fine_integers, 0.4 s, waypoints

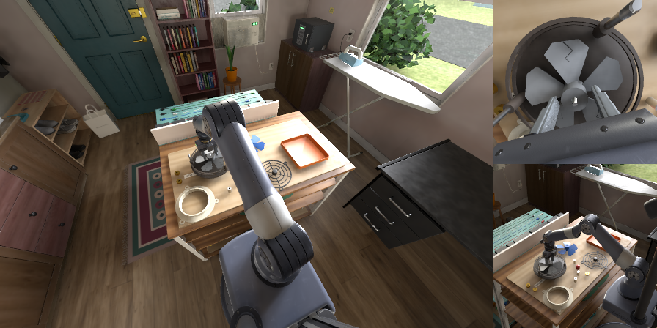R 644 86 104, 0 0 -100, 14 -99 0, 58. Base. Head -22 52. Camera 12 126 796, 57 -23 -79, -37 -93 0
64427,8578,10396,31330,2278,-4,5763,0,0,0,-3828,9069

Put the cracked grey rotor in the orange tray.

64433,8569,10387,31333,2278,10,5363,-2,-4,0,-3799,9041
